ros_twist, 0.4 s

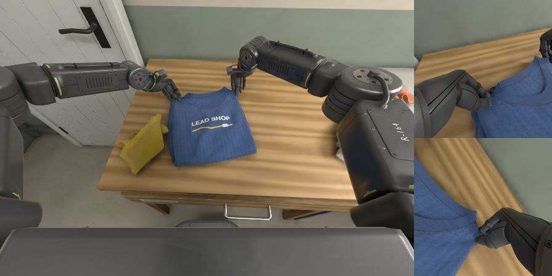R 653 -121 170, -25 -7 -97, 93 25 -26, 0, tips 13 32 106, 19 42 106, 4 40 106, -10 38 102, -23 40 92. L 616 116 173, -16 -53 -83, -98 3 17, 0, tips 13 -31 105, 18 -42 106, 3 -43 107, -11 -38 102, -24 -40 92. Base. Head 0 57. Camera 124 0 637, 54 0 -84, 0 -100 0

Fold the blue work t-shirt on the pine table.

right_twist: {linear: {x: 0.008, y: 0.002, z: 0.001}, angular: {x: 0.00, y: 0.00, z: 0.00}}
right_gripper: {position: 0.020}
right_thumb: {thumb_x: -0.002, thumb_y: -0.059, thumb_z: 0.009}
right_index: {index_x: 0.000, index_y: 0.054, index_z: 0.008}
right_middle: {middle_x: -0.002, middle_y: 0.049, middle_z: 0.003}
right_ring: {ring_x: -0.001, ring_y: 0.040, ring_z: 0.002}
right_little: {little_x: -0.001, little_y: 0.039, little_z: 0.000}
left_twist: {linear: {x: 0.008, y: 0.001, z: 0.000}, angular: {x: 0.00, y: 0.00, z: 0.00}}
left_gripper: {position: 0.018}
left_thumb: {thumb_x: -0.003, thumb_y: 0.052, thumb_z: 0.009}
left_index: {index_x: 0.002, index_y: -0.050, index_z: 0.004}
left_middle: {middle_x: 0.000, middle_y: -0.043, middle_z: 0.001}
left_ring: {ring_x: -0.001, ring_y: -0.036, ring_z: 0.000}
left_little: {little_x: -0.002, little_y: -0.036, little_z: 0.001}
cmd_vel: {linear: {x: 0.000, y: 0.000}, angular: {z: 0.000}}
head: {pan: 0.00, tilt: 0.00}
